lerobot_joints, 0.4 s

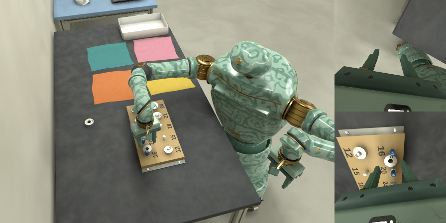R joints 118 39 -83 90 -129 127 -58, 604 -208 84, 0 1 -100, 91 -42 0, 54. L joints 141 65 -92 118 164 -135 87, 460 300 153, -1 1 -100, -34 -94 -1, 57. Torso joints 120. Base. Camera 1147 353 1078, -53 -44 -72, -64 77 0
{"right_j1.pos": 118.2, "right_j2.pos": 38.6, "right_j3.pos": -82.6, "right_j4.pos": 89.7, "right_j5.pos": -129.2, "right_j6.pos": 126.8, "right_j7.pos": -58.1, "right_grip.pos": 49, "left_j1.pos": 140.9, "left_j2.pos": 64.7, "left_j3.pos": -92.2, "left_j4.pos": 118.0, "left_j5.pos": 164.1, "left_j6.pos": -135.1, "left_j7.pos": 86.8, "left_grip.pos": 52, "t1.pos": 119.9, "forward.pos": 0.0, "left.pos": 0.0, "turn_left.pos": 0.0}

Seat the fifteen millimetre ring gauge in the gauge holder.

{"right_j1.pos": 117.4, "right_j2.pos": 38.6, "right_j3.pos": -82.6, "right_j4.pos": 89.8, "right_j5.pos": -129.4, "right_j6.pos": 125.9, "right_j7.pos": -57.8, "right_grip.pos": 49, "left_j1.pos": 140.8, "left_j2.pos": 64.7, "left_j3.pos": -92.2, "left_j4.pos": 118.0, "left_j5.pos": 164.1, "left_j6.pos": -135.1, "left_j7.pos": 86.8, "left_grip.pos": 52, "t1.pos": 119.9, "forward.pos": 0.1, "left.pos": 0.1, "turn_left.pos": 0.0}
